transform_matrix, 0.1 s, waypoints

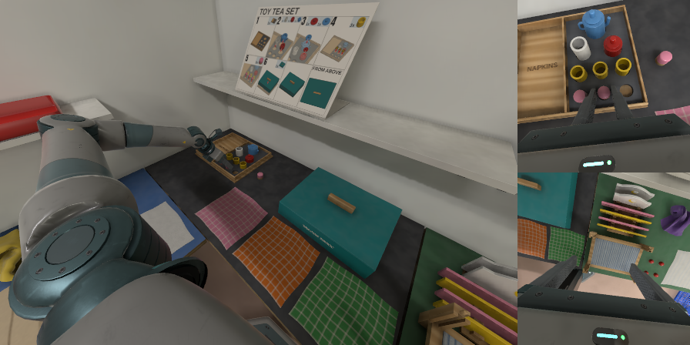R 410 -322 1147, 0 0 -100, 0 -100 0, 128. L 571 613 798, 50 -4 -86, -9 -100 0, 35. Base. Head 38 42. Camera 119 52 1379, 58 46 -67, 62 -79 0
right matrix: 1.000 0.000 -0.002 0.410 0.000 -1.000 0.000 -0.322 -0.002 0.000 -1.000 1.147; gripper: 0.128
left matrix: 0.860 -0.086 0.503 0.571 -0.075 -0.996 -0.042 0.613 0.505 -0.001 -0.863 0.798; gripper: 0.035
base: 0.000 0.000 0.000
head: 0.663 0.733

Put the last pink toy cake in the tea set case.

right matrix: 1.000 0.000 -0.001 0.410 0.000 -1.000 0.001 -0.323 -0.001 -0.001 -1.000 1.147
left matrix: 0.863 -0.086 0.498 0.565 -0.073 -0.996 -0.047 0.613 0.500 0.004 -0.866 0.815
base: 0.000 0.000 0.001
head: 0.645 0.730
